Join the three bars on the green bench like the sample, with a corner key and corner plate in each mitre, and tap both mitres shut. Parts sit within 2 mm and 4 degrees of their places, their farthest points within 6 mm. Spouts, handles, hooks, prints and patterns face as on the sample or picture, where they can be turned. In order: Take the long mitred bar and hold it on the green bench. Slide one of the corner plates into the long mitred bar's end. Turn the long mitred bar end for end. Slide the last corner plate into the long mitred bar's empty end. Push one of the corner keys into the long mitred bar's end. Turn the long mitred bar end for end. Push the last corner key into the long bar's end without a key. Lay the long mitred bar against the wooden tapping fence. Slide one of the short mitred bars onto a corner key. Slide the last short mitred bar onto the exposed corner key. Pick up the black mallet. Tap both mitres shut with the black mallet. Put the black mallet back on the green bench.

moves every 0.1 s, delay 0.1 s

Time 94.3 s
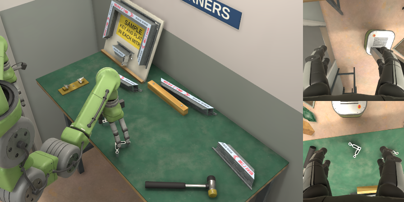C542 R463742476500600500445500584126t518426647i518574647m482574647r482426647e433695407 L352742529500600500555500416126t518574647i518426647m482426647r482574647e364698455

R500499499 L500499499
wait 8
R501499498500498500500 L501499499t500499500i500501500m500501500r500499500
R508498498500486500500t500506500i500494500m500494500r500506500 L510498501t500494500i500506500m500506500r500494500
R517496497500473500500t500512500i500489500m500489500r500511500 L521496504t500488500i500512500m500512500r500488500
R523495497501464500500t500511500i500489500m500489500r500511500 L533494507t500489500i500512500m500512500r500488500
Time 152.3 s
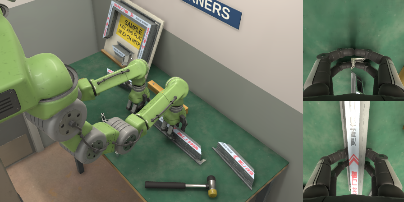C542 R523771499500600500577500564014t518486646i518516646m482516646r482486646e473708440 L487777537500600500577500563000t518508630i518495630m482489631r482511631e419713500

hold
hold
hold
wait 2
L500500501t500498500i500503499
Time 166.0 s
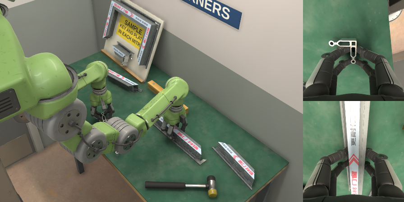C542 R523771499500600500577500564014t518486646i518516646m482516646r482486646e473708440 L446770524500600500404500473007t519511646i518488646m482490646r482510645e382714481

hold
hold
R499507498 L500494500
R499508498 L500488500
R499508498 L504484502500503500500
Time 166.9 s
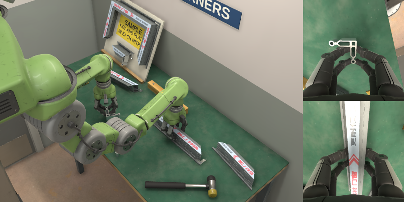C542 R523771499500600501577500564014t518486646i518516646m482516646r482486646e474708440 L453763528500600500401500490007t519511646i518488646m482490646r482510645e388713485

Rt500526486r500536479 L540499521500528500500
L540499521500528499500
L540500520500529499500
L540500520500529499500
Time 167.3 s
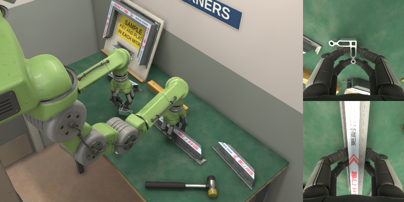C542 R524771499500600500577500564014t518486646i518516646m482516646r482485646e474708440 L472763538500600499407500537007t519511646i518488646m482490646r482510645e408710497

L539500520500528499500
L538500520501528499500
L537500518501526499500
L530502510501519499500
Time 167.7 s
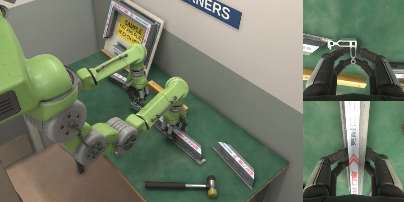C542 R524771499500600500577500564014t518486646i518516646m482516646r482485646e473708440 L487763545500600499426500567007t519511646i518488646m482490646r482510645e420706504

L521505502501511499500
L514507495500505499500
L510507492500502499500
L505505494
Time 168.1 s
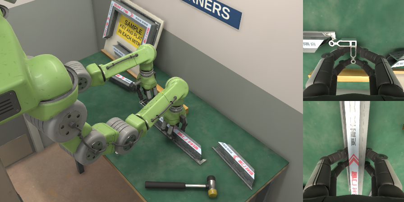C542 R524771499500600500577500564014t518486646i518516646m482516646r482485646e473708440 L495765546500600499437501578007t519511646i518488646m482490646r482510645e428701508

Lt499475486i501538475m501535478r501466479
hold
hold
L503501499
L505502498
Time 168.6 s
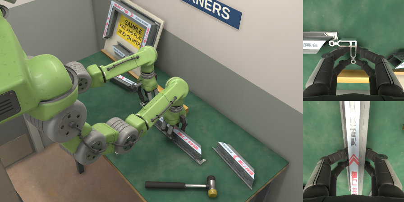C542 R524771499500600500577500564014t518486646i518516646m482516646r482485646e473708440 L496766545500600500437500578007t518511646i518488646m482490646r482510645e429701507

L504501498
hold
hold
hold
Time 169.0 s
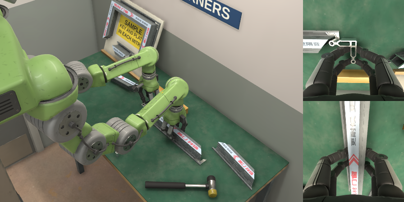C542 R524771499500600501577500564014t518486646i518516646m482516646r482485646e473708440 L497766544501600500437501578007t518511646i518488646m482490646r482510645e430701507

L501500499
L503500497
L503500496
L503500496
L503500495500498500500
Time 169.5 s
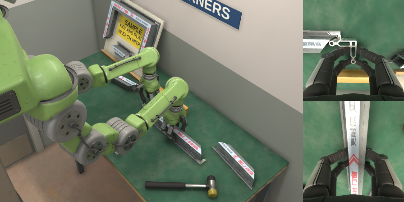C542 R524771499500600500577500564014t518486646i518516646m482516646r482485646e473708440 L498766543500600500437501578007t518511646i518488646m482490646r482510645e430701507

L504500494500497500500
L503500494
hold
hold
